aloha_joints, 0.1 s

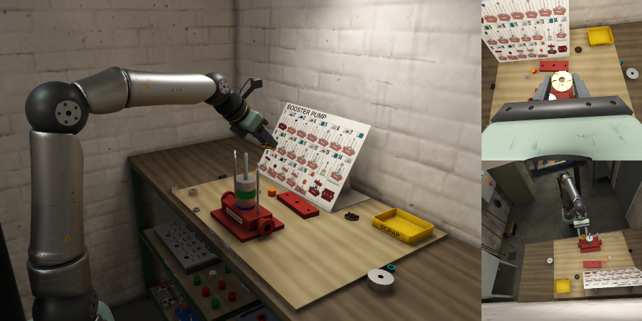R joints -60 5 -46 94 -12 39 21, 601 121 280, 71 0 -71, 1 -100 0, 42. Torso joints 321. Base. Camera 27 -688 597, 48 80 -35, 85 -52 -1
[-1.049, 0.079, -0.809, 1.649, -0.203, 0.682, 0.365, 0.38, 0.321, 0.000, 0.000, 0.000]

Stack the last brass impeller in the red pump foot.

[-1.148, 0.034, -0.769, 1.692, -0.377, 0.718, 0.576, 0.36, 0.321, 0.000, 0.000, 0.000]
